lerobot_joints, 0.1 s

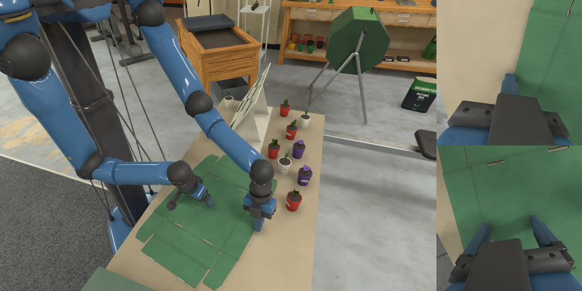R joints -19 0 102 19 -95 -69, 415 -24 819, 0 35 -94, 100 0 0, 89. L joints -19 43 38 8 -71 -72, 654 -18 817, 13 -18 -98, -99 -2 -12, 0. Torso joints 693. Base. Camera 791 -466 1573, -41 64 -65, 85 52 -3
{"right_j1.pos": -18.6, "right_j2.pos": -0.1, "right_j3.pos": 101.8, "right_j4.pos": 19.3, "right_j5.pos": -94.8, "right_j6.pos": -68.6, "right_grip.pos": 95, "left_j1.pos": -19.4, "left_j2.pos": 42.9, "left_j3.pos": 37.7, "left_j4.pos": 7.8, "left_j5.pos": -70.6, "left_j6.pos": -71.8, "left_grip.pos": 0, "t1.pos": 692.6, "forward.pos": 0.0, "left.pos": 0.0, "turn_left.pos": 0.0}

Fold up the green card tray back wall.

{"right_j1.pos": -18.7, "right_j2.pos": -0.2, "right_j3.pos": 100.3, "right_j4.pos": 19.1, "right_j5.pos": -93.4, "right_j6.pos": -69.0, "right_grip.pos": 96, "left_j1.pos": -19.5, "left_j2.pos": 42.1, "left_j3.pos": 39.3, "left_j4.pos": 7.8, "left_j5.pos": -71.8, "left_j6.pos": -71.5, "left_grip.pos": 1, "t1.pos": 691.6, "forward.pos": -0.1, "left.pos": 0.1, "turn_left.pos": 0.0}
